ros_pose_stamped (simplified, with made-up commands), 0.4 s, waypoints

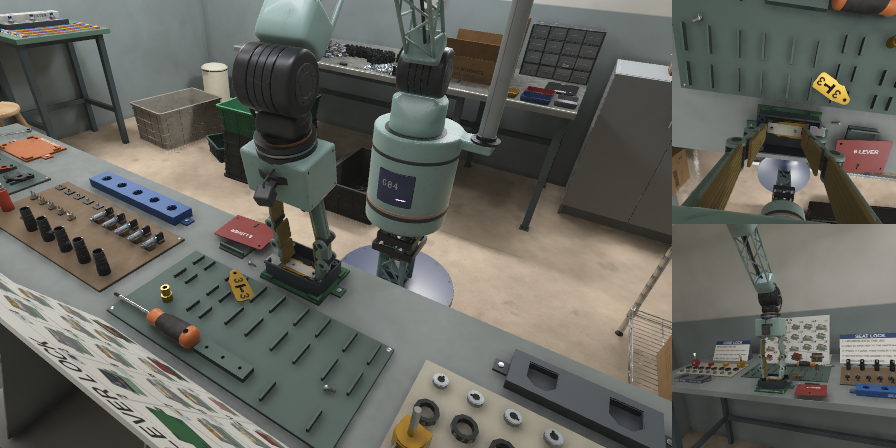R 756 78 909, -18 0 -98, -1 -100 0, 69. Base. Camera 1242 420 1386, -72 -41 -56, -52 85 5
pose: {position: {x: 0.7557, y: 0.0777, z: 0.9090}, orientation: {x: 0.996, y: -0.005, z: -0.092, w: 0.001}}
gripper: {position: 0.0691}
base: {forward: 0.0000, left: 0.0000, turn_left: 0.000}

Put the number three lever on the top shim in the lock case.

pose: {position: {x: 0.7681, y: 0.0687, z: 0.9232}, orientation: {x: 0.995, y: -0.039, z: -0.087, w: 0.016}}
gripper: {position: 0.0291}
base: {forward: 0.0000, left: 0.0001, turn_left: 0.000}
